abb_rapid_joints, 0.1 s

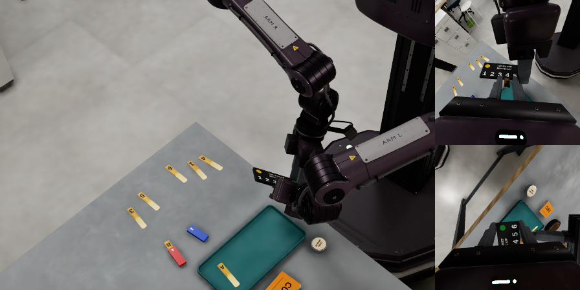R joints 86 17 -102 99 -66 -32 34, 507 13 91, 45 9 -89, 63 67 39, 49. L joints 84 16 -102 50 -67 50 156, 552 14 121, -33 -64 -69, -53 73 -42, 21. Torso joints 744. Camera 1272 549 1437, -43 -44 -79, -65 75 -6
T_ROB_R: MoveAbsJ [85.5,17.2,-102.4,98.9,-66.3,-31.8,34.1], vmax, fine, tool0;
T_ROB_R: g_MoveTo 49.3;
T_ROB_L: MoveAbsJ [84.1,15.6,-101.9,49.5,-67.3,49.7,155.7], vmax, fine, tool0;
T_ROB_L: g_MoveTo 20.9;
Set_torso [743.9];

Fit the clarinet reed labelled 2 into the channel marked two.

T_ROB_R: g_MoveTo 37.6;
T_ROB_L: g_MoveTo 0.0;
